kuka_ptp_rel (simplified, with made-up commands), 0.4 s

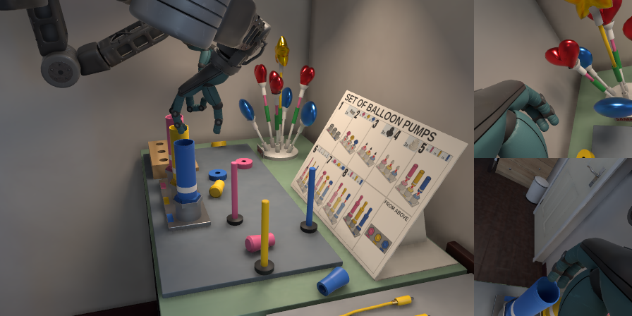R joints 63 37 -89 101 102 -79 -94, 356 -80 1006, 2 1 -100, -89 45 -2, 61, tips 15 9 124, 24 85 125, 6 85 125, -10 40 66. L joints -3 13 2 119 -8 -86 36, 477 350 1014, 0 -1 -100, -81 -58 1, 56, tips 15 -11 125, 23 -82 126, 6 -83 125, -10 -40 66. Torso joints 531. Base. Camera 209 -912 1285, 25 89 -38, 96 -27 -1

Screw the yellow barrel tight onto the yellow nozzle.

R: PTP_REL {A1 2.14, A2 -17.02, A3 -3.85, A4 -8.77, A5 -0.86, A6 -9.06, A7 -11.68}
R: GRIP(60.9)
L: PTP_REL {A1 -0.10, A2 -0.03, A3 -0.03, A4 -0.09, A5 -0.04, A6 0.17, A7 0.06}
L: GRIP(56.8)
SET_torso({t1 1.1})
